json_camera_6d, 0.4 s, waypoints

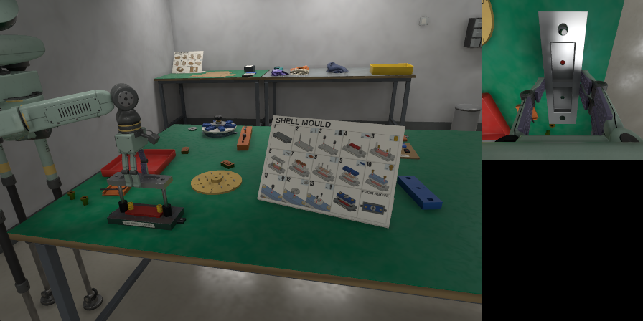R -313 49 976, 5 92 39, -24 39 -89, 58. Base. Camera 552, -5 -92 -38
{"arm": {"position": [-0.313, 0.049, 0.976], "rotation": [0.970, 0.051, -0.236, -0.237, 0.387, -0.891], "gripper": 0.058}, "base": [0.000, 0.000, 0.000]}

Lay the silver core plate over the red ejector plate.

{"arm": {"position": [-0.313, 0.059, 0.980], "rotation": [0.970, 0.052, -0.236, -0.237, 0.389, -0.890], "gripper": 0.048}, "base": [0.000, 0.000, 0.000]}
